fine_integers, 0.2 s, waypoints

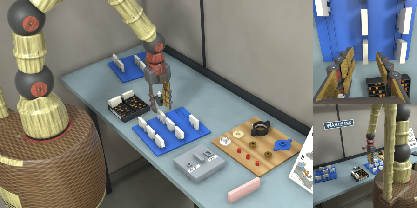R 449 -156 87, 0 1 -100, -96 29 0, 44. Base. Camera -620 -1279 1171, 56 60 -57, 68 -73 -9
44907,-15581,8663,-18743,25140,57,4417,0,0,0

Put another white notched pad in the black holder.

44940,-15588,8335,-18537,25345,-68,4417,-5,3,0
